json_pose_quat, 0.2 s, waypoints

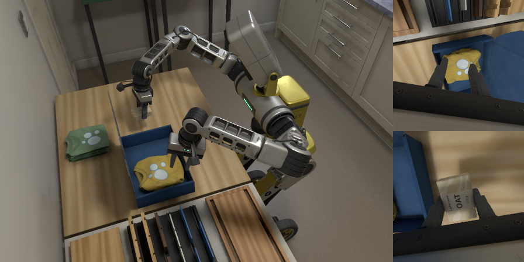R 518 -181 100, 14 2 -99, 13 -99 0, 51. L 470 229 201, 24 -11 -96, 90 -34 27, 40. Base. Camera 628 894 1052, -22 -66 -71, -94 33 -2
{"right": {"position": [0.518, -0.181, 0.100], "rotation": [0.004, -0.995, -0.066, -0.070], "gripper": 0.051}, "left": {"position": [0.470, 0.229, 0.201], "rotation": [0.115, 0.817, 0.561, 0.070], "gripper": 0.040}, "base": [0.000, 0.000, 0.000]}

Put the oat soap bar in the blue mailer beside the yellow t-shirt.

{"right": {"position": [0.517, -0.160, 0.100], "rotation": [0.003, -0.996, -0.056, -0.070], "gripper": 0.045}, "left": {"position": [0.470, 0.229, 0.202]}}
